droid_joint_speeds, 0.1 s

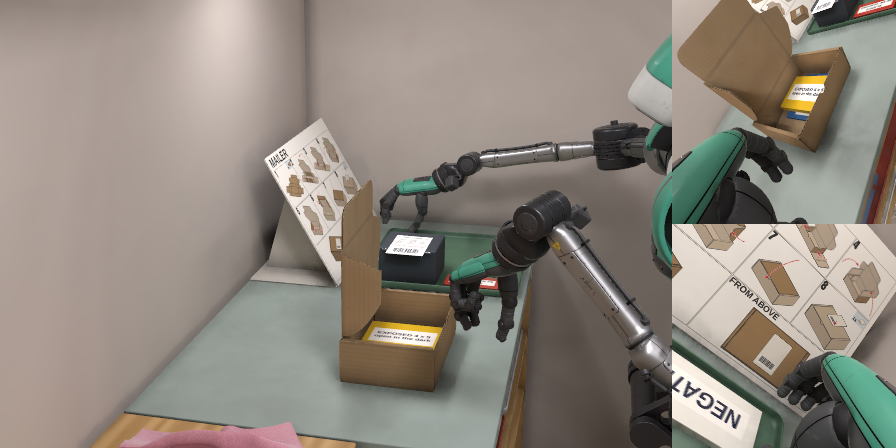R joints 78 65 -76 61 92 -23 -11, 688 -518 35, 32 -3 -95, 95 1 32, 49, tips 15 15 124, 21 79 125, 4 79 125, -12 80 122, -27 82 109. L joints 7 51 35 133 82 -98 -11, 388 321 163, 0 1 -100, -80 60 0, 44, tips 15 -17 124, 23 -76 125, 6 -76 125, -10 -41 66, -22 -39 59. Torso joints 178. Base. Camera 250 1623 736, 25 -92 -31, -96 -26 -1

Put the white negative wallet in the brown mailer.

[-0.05, -0.05, 0.01, -0.06, 0.04, 0.04, -0.05, 0.48, 0.000, 0.000, 0.000, 0.000, 0.000, 0.000, 0.000, 0.000, 0.000, 0.000, 0.000, 0.000, 0.000, 0.000, 0.000, 0.00, 0.00, 0.00, 0.00, 0.00, 0.00, 0.00, 0.54, 0.000, 0.000, 0.000, 0.000, 0.000, 0.000, 0.000, 0.000, 0.000, 0.000, 0.000, 0.000, 0.000, 0.000, 0.000, 0.000, 0.000, 0.000, 0.00]
